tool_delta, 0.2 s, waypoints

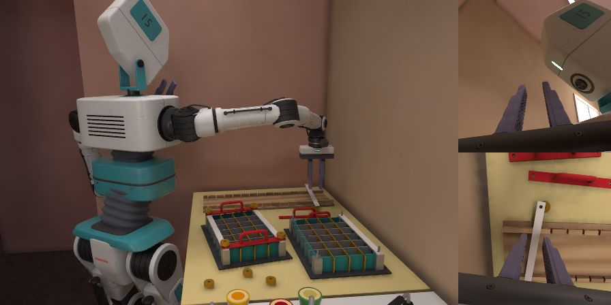R 341 443 1364, -1 100 0, -100 -1 5, 29. L -230 17 1353, 50 -75 -44, -76 -14 -63, 30. Base. Camera 1347, -1 21 98, 100 3 0

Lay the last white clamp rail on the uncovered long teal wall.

R473503530500500502500 L500500500499500500500 B500500500
